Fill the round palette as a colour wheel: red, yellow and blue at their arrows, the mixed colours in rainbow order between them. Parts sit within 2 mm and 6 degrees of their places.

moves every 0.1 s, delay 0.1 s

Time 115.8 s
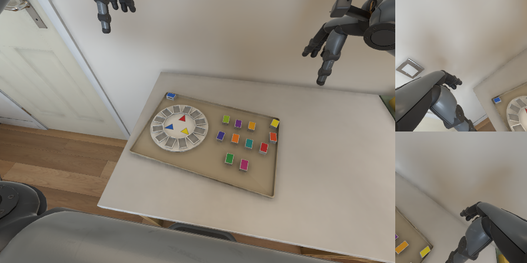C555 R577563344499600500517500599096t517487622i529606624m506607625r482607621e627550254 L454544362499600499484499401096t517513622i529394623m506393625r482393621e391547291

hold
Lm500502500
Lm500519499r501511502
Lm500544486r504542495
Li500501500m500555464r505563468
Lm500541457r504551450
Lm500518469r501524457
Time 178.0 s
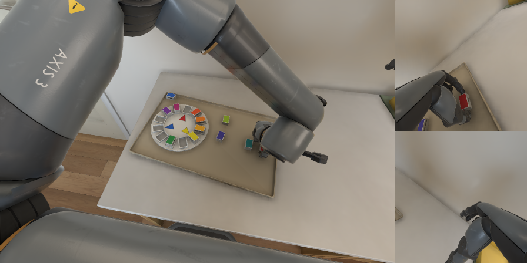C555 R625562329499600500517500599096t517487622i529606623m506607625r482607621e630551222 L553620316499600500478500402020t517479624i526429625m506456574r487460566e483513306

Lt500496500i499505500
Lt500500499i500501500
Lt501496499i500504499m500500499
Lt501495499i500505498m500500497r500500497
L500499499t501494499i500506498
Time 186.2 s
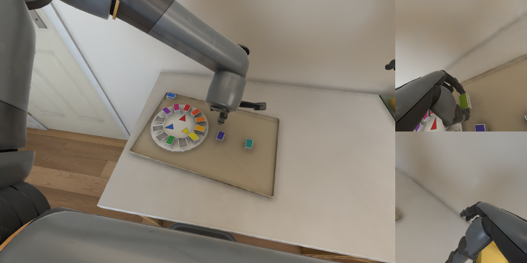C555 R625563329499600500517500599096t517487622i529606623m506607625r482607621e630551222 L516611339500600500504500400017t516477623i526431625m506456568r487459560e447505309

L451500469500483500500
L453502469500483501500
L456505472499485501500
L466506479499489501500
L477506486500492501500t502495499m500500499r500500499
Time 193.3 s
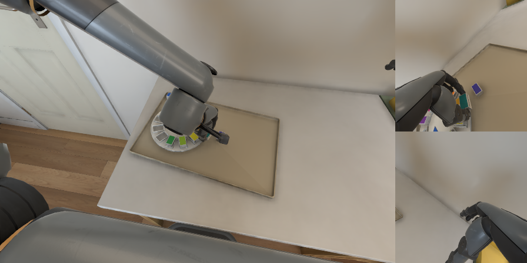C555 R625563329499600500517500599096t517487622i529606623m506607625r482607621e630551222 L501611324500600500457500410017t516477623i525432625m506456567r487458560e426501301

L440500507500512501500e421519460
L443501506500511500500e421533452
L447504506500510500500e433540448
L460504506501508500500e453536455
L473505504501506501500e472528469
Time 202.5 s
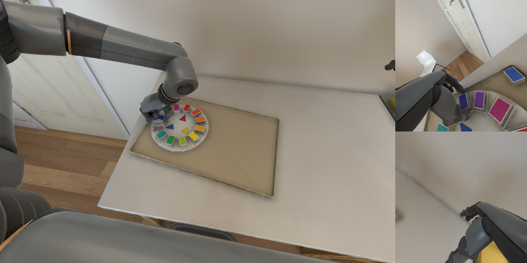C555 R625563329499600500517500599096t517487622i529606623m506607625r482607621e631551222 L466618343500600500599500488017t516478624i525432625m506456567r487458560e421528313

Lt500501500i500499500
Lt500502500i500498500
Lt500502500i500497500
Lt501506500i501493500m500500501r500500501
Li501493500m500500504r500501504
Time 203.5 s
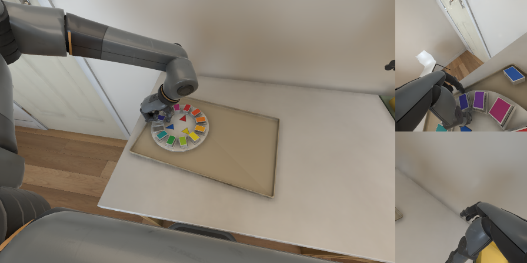C555 R625563329499600500517500599096t517487622i529606623m506607625r482607621e631551222 L466618343500600499599500488027t517484623i526424625m506456574r487460566e421527312

L502483508t500499500
L505488518500501500500
L509493532500503500500
L511497543500504500500
L512501548500504500500
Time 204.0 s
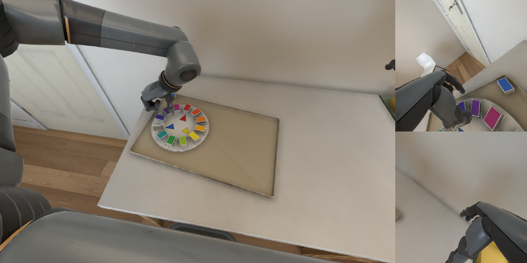C555 R625563329499600500517500599096t517487622i529606623m506607625r482607621e631551222 L469611354500600499599500485026t517483623i526424625m506456575r487460567e426526314

L512504546501504500500
L509506536501503500500
L506505524
L503503512501501500500
L501502504
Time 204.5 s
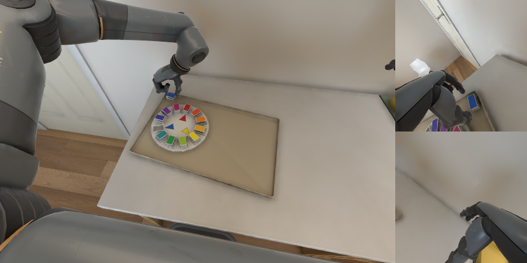C555 R625563329499600500517500599096t517487622i529606623m506607625r482607621e630551222 L473613373500600499598500480026t517483623i526424625m506456575r487460567e435530318

hold
hold
L499505501
L499511502
L500512501
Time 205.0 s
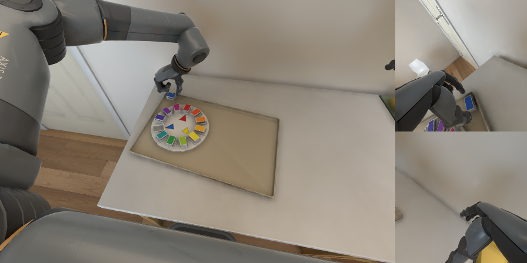C555 R625563329499600500517500599096t517487622i529606623m506607625r482607621e631551222 L473615374499600500598500480026t517483623i526424625m506456575r487460567e436532319

L501509500
L501505500
L502502499
L505500498
L507500497
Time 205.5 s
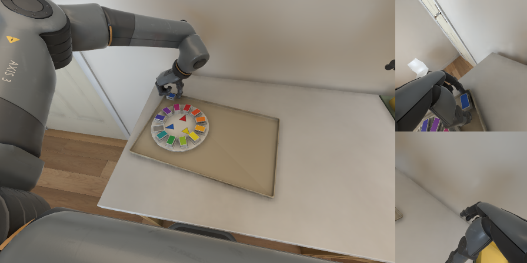C555 R625563329499600500517500599096t517487622i529606623m506607625r482607621e631551222 L474618374499600500598501480027t517483623i526424625m506456575r487460567e437533319

L508500497
L507500497
L504500498
hold
hold
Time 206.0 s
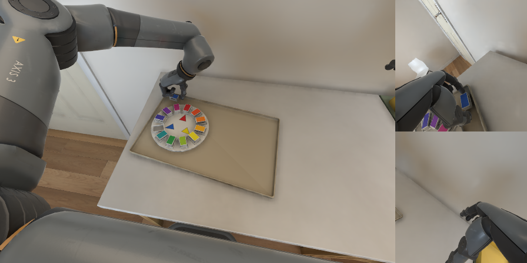C555 R625563329499600500517500599096t517487622i529606623m506607625r482607621e631551222 L477619372499600500598500480026t517483623i526424625m506456575r487460567e439534320

L498503501499501500500
L496506501t500498500i500503500
L497505501t500495500i500505500
Li500505500
Lt500496500i500505500
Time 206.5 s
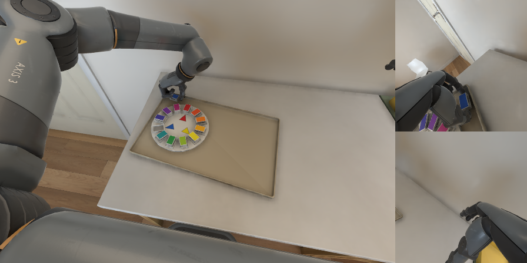C555 R625563329499600500517500599096t517487622i529606623m506607625r482607621e631551222 L476620373499600499598500479021t517479624i526429625m506456575r487460567e438534320

L500500500t500496500i500505500
Lt500496500i500505500
Lt500498499i500503499
Lt501496499i500505498m500500497r500500498
L500499500r500500497
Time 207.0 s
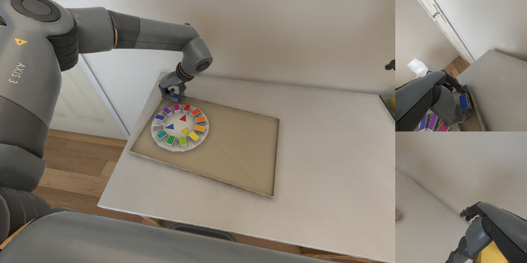C555 R625563329499600500517500599096t517487622i529606623m506607625r482607621e631551222 L476620373499600499598500479018t517478623i525432625m506456574r487460566e438535320

L500492500t501494499i500505499m500500497
L499485498500499500500m500500497r500500497
L497481491500496500500
L495481482500493500500m500500497r500500497
L493486470500488500500
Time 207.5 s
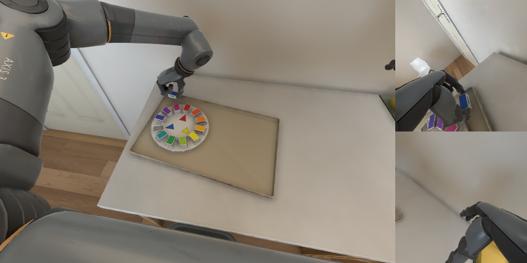C555 R625563329499600500517500599096t517487622i529606623m506607625r482607621e631551222 L475613369500600499599500484017t517478623i525432625m506456569r487459562e435530318

L490492459499482500500e484491494
L487498453499479500500m500500499r500499499e481493493
L486500450500479500500
L487503451500479500500
L488504455499480500500
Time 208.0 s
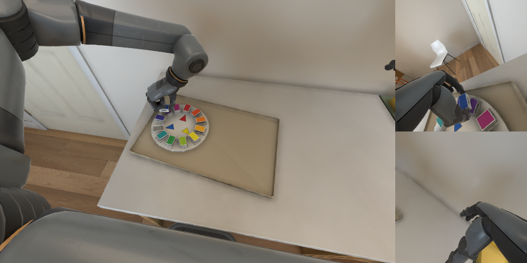C555 R625563329499600500517500599096t517487622i529606623m506607625r482607621e631551222 L469611344500600500598500521017t517478623i525432625m506456567r487459560e424528314

L491505466499485500500
L494506477499490500500
L497508488499494500500
L499509496
L500507500
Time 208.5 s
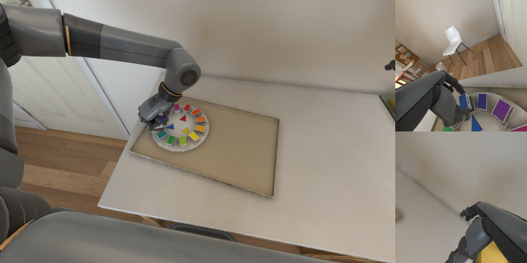C555 R625563329499600500517500599096t517487622i529606623m506607625r482607621e631551222 L466615333500600500593500537017t517478623i525432625m506456567r487459560e420530313

hold
L500500500
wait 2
L500500500500499500500
L499502500500498500500
L499504500500498500500
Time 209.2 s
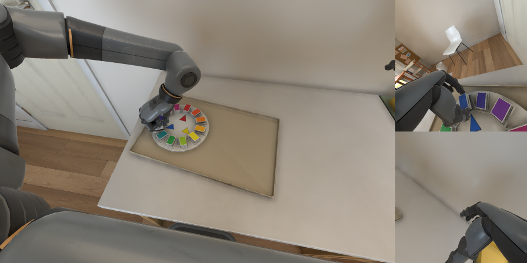C555 R625563329499600500517500599096t517487622i529606623m506607625r482607621e631551222 L466616333500600500593500538017t517478623i525432625m506456567r487459560e420530313

L500505500
L500505500
L500505500t501496499i500504499
L500503500t500499500i500501500
Lt500501500i500499500
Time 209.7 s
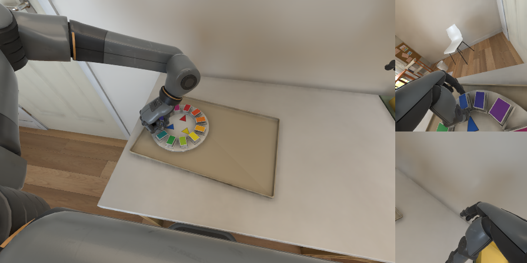C555 R625563329499600500517500599096t517487622i529606623m506607625r482607621e631551222 L466618333500600499592501539017t517478623i525432625m506456567r487459560e420532313

Lt500501500
Lt500502500i500498500
Lt500503500i500497500
Lt500504500i500496500
Lt500503500i500496500
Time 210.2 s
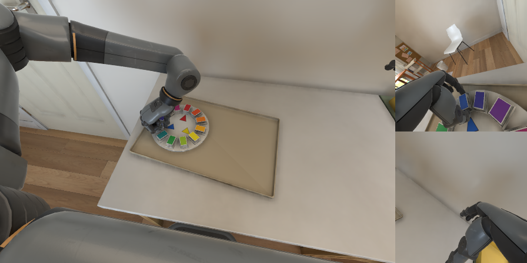C555 R625563329499600500517500599096t517487622i529606623m506607625r482607621e631551222 L466618333500600500592500539022t517481623i526429625m506456567r487459560e420532313

Lt500501500m500500502r500500501
L500500500m500500504r500501504
Li500499500m500500505r500501505
Lm500500505r500501505
hold
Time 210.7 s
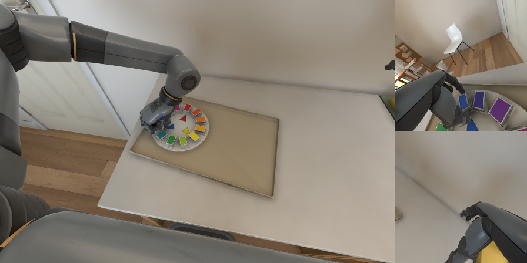C555 R625563329499600500517500599096t517487622i529606623m506607625r482607621e631551222 L466618333500600500592500539025t517482623i526425625m506456572r487460564e420532314

hold
L500492500m500500501r500500501
L500483499500501500500
L502480495500505500500
L505479490500510500500t500503500i500497500
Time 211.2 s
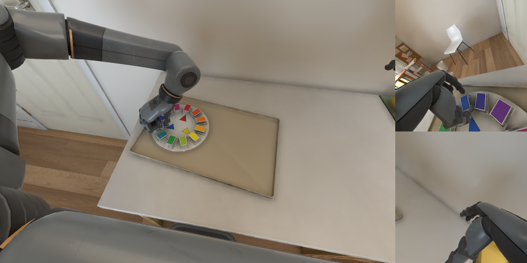C555 R625563329499600500517500599096t517487622i529606623m506607625r482607621e631551222 L466614333500600500593500538025t517482623i526425625m506456575r487460567e419529312

L509472484500518500500t500509500i501491500
L513464479500525500500e504471491
L515462475500529500500e506464488
L516465472500531501500e505468488
L516471472500531501500e507469487
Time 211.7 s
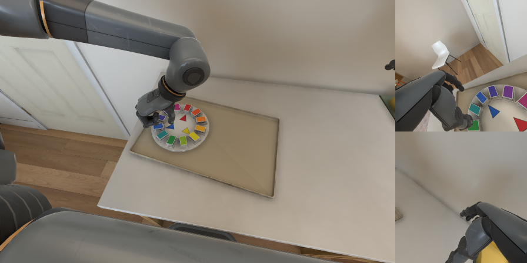C555 R625563329499600500517500599096t517487622i529606623m506607625r482607621e630551222 L473596323500600500600500496038t517491623i527416625m506456575r487460567e420514307

L515476473500531501500e506473487
L515482475500529500500e504481489
L514488477500527500500
L510493482499521500500
L507497488499514500500
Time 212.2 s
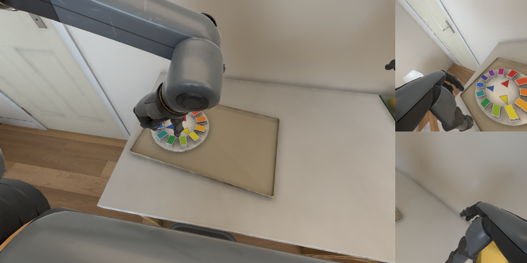C555 R625563329499600500517500599096t517487622i529606623m506607625r482607621e630551222 L481586309500600500583500444039t516492623i527416625m506456575r487460567e422504302

L504499495
L501500499500502500500
hold
hold
hold
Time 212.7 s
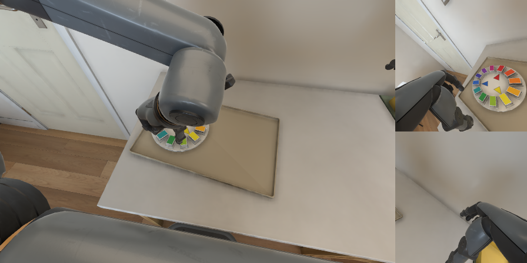C555 R625563329499600500517500599096t517487622i529606623m506607625r482607621e631551222 L482585307500600500577500437039t516492623i527416625m506456575r487460567e423504302

hold
hold
hold
hold
hold
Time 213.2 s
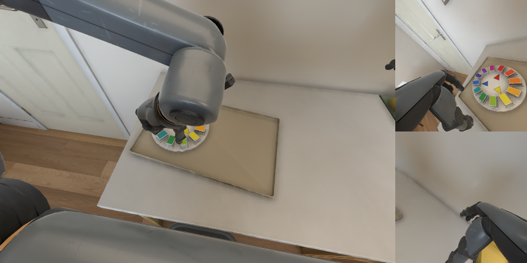C555 R625563329499600500517500599096t517487622i529606623m506607625r482607621e631551222 L482585307500600500578500437039t516492623i527416625m506456575r487460567e423504302

hold
hold
hold
hold
hold
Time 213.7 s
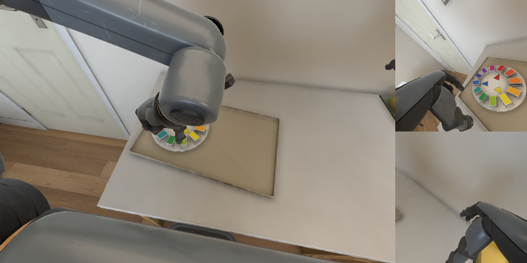C555 R625563329499600500517500599096t517487622i529606623m506607625r482607621e631551222 L482585307500600500578500437039t516492623i527416625m506456575r487460567e423504302

done
